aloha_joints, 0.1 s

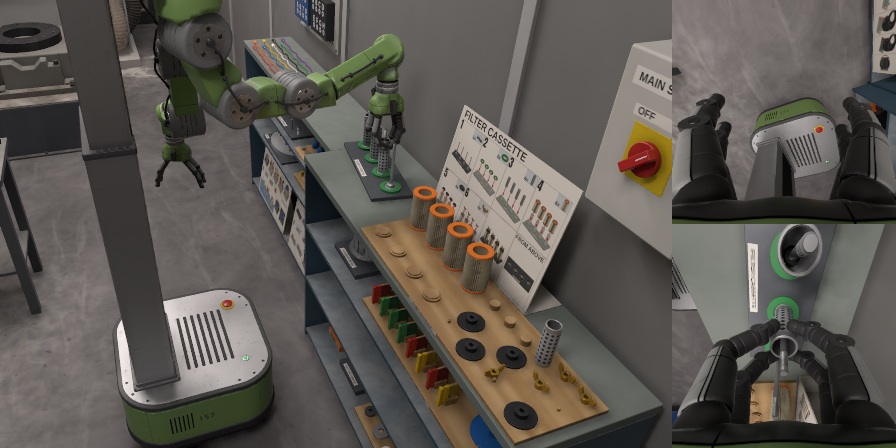R joints -19 24 46 35 125 134 148, 597 -45 872, 1 -8 -100, 100 0 0, 6, tips 19 -11 146, 18 11 146, -18 9 145, -18 -9 145. L joints 92 -21 10 87 28 -92 94, 74 433 575, 0 0 -100, 93 -36 0, 126, tips 18 74 147, 18 -74 147, -18 -74 147, -18 74 147. Torso joints 673. Base. Camera -89 -1382 1622, 31 76 -57, 93 -36 3
[1.607, -0.361, 0.181, 1.524, 0.483, -1.609, 1.641, 1.00, 0.018, 0.074, 0.147, 0.018, -0.074, 0.147, -0.018, -0.074, 0.147, -0.018, 0.074, 0.147, -0.324, 0.414, 0.802, 0.610, 2.190, 2.339, 2.575, 0.05, 0.019, -0.011, 0.146, 0.018, 0.011, 0.146, -0.018, 0.009, 0.145, -0.018, -0.009, 0.145, 0.673, 0.000, 0.000, 0.000]

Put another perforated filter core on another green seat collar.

[1.607, -0.361, 0.181, 1.524, 0.484, -1.609, 1.641, 1.00, 0.018, 0.074, 0.147, 0.018, -0.074, 0.147, -0.018, -0.074, 0.147, -0.018, 0.074, 0.147, -0.325, 0.413, 0.801, 0.612, 2.191, 2.338, 2.576, 0.00, 0.019, -0.011, 0.145, 0.018, 0.011, 0.145, -0.018, 0.008, 0.145, -0.018, -0.008, 0.145, 0.673, 0.000, 0.000, 0.000]
